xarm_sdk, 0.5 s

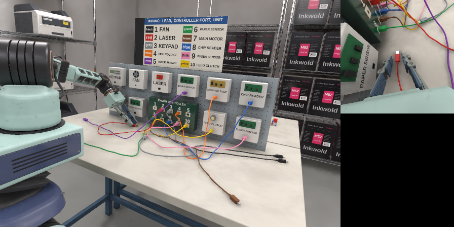R 632 173 26, 11 -70 -71, -99 -15 -1, 33. Base. Camera -257 -544 369, 85 46 -24, 49 -87 7
arm.set_servo_cartesian([632.5, 173.0, 26.1, -179.4, -45.1, -81.8])
arm.set_gripper_position(203)
base.move(0.0, 0.0, 0.0)

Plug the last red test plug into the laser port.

arm.set_servo_cartesian([632.3, 172.2, 25.1, -179.4, -45.1, -81.3])
arm.set_gripper_position(0)
base.move(0.2, 0.0, 0.0)
